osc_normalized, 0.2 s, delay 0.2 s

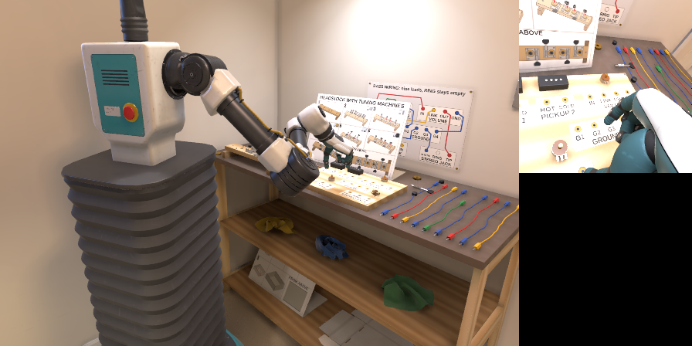R 414 -464 100, 24 10 -97, 39 -92 0, 39, tips 15 10 125, 15 84 126, 6 44 74, -10 40 66, -21 39 59. Base. Camera -785 -665 510, 87 36 -35, 38 -92 -2

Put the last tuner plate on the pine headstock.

[0.002, 0.000, -0.001, 0.000, 0.000, 0.000, 0.18, 0.000, 0.000, 0.000, 0.000, 0.000, 0.000, 0.000, 0.000, 0.000, 0.000, 0.000, 0.000, 0.000, 0.000, 0.000, 0.066, -0.058, 0.134]
